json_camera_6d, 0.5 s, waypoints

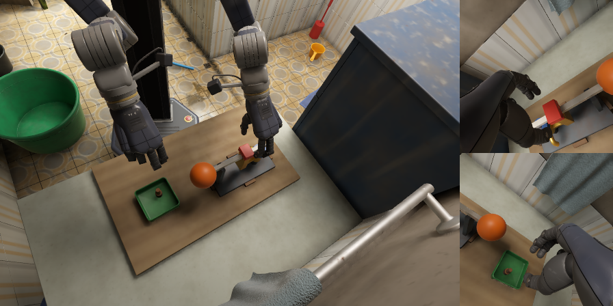R -177 -2 578, -15 45 88, 52 79 -32, 34, tips 15 22 125, 24 72 125, 6 71 126, -10 40 66, -21 39 59. L 59 -29 676, -15 45 88, -52 -80 32, 58, tips 15 -10 124, 24 -83 125, 7 -84 125, -10 -40 60, -22 -40 54. Base. Camera 783, 15 -45 -88
{"right": {"position": [-0.177, -0.002, 0.578], "rotation": [0.841, -0.413, 0.351, 0.521, 0.792, -0.318], "gripper": 0.034, "thumb": [0.015, 0.022, 0.125], "index": [0.024, 0.072, 0.125], "middle": [0.006, 0.071, 0.126], "ring": [-0.010, 0.040, 0.066], "little": [-0.021, 0.039, 0.059]}, "left": {"position": [0.059, -0.029, 0.676], "rotation": [-0.843, 0.406, -0.352, -0.515, -0.796, 0.317], "gripper": 0.058, "thumb": [0.015, -0.010, 0.124], "index": [0.024, -0.083, 0.125], "middle": [0.007, -0.084, 0.125], "ring": [-0.010, -0.040, 0.060], "little": [-0.022, -0.040, 0.054]}, "base": [0.000, 0.000, 0.000]}

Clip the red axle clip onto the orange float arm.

{"right": {"position": [-0.177, -0.003, 0.578], "rotation": [0.841, -0.413, 0.351, 0.521, 0.792, -0.317], "gripper": 0.034, "thumb": [0.015, 0.022, 0.125], "index": [0.024, 0.072, 0.125], "middle": [0.006, 0.071, 0.125], "ring": [-0.010, 0.040, 0.065], "little": [-0.021, 0.039, 0.059]}, "left": {"position": [0.099, -0.112, 0.674], "rotation": [-0.844, 0.406, -0.351, -0.514, -0.798, 0.315], "gripper": 0.061, "thumb": [0.015, -0.008, 0.124], "index": [0.024, -0.085, 0.125], "middle": [0.007, -0.085, 0.125], "ring": [-0.010, -0.040, 0.064], "little": [-0.021, -0.040, 0.058]}, "base": [0.000, 0.000, 0.000]}
